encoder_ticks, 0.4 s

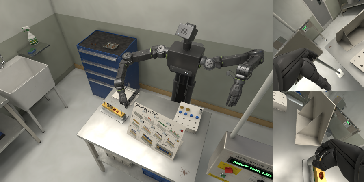R joints 69 62 -75 85 98 -53 -28, 570 -304 1042, -2 1 -100, 71 70 -1, 15, tips 13 26 104, 20 54 105, 5 54 104, -9 36 47, -18 35 43. L joints 37 117 -17 118 108 -64 20, 391 412 1303, 0 0 -100, -100 0 0, 81, tips 13 10 103, 18 -89 104, 3 -90 105, -11 -90 102, -24 -88 86. Torso joints 838. Base. Camera 1322 306 2197, -58 -38 -72, -50 87 -5
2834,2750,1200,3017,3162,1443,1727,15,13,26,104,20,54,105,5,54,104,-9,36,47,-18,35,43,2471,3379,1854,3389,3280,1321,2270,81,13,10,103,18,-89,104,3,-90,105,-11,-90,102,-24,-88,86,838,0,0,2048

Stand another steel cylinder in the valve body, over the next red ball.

2840,2686,1238,2748,3228,1396,1565,0,14,38,100,19,48,103,5,49,103,-9,36,47,-18,35,43,2472,3379,1854,3390,3280,1321,2270,81,13,10,103,18,-89,104,3,-90,105,-11,-90,102,-24,-88,86,838,0,0,2048
